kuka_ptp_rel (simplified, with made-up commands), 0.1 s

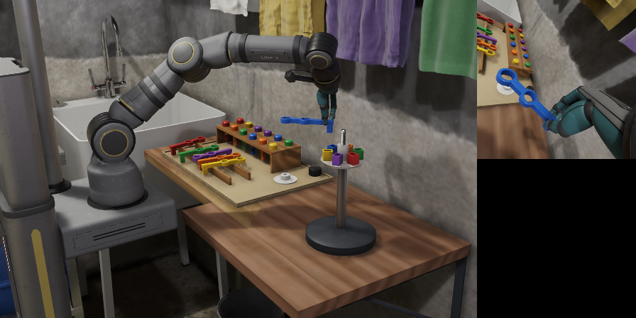R joints 10 45 -50 58 70 88 -88, 543 -212 232, 0 0 -100, 80 60 0, 7, tips 12 29 104, 17 49 105, 3 50 105. Torso joints 503. Base. Camera -320 -1281 632, 46 82 -34, 86 -51 -3

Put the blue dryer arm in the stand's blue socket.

PTP_REL {A1 1.32, A2 -0.35, A3 -0.73, A4 -0.57, A5 -0.14, A6 -0.57, A7 2.87}
GRIP(0.0)
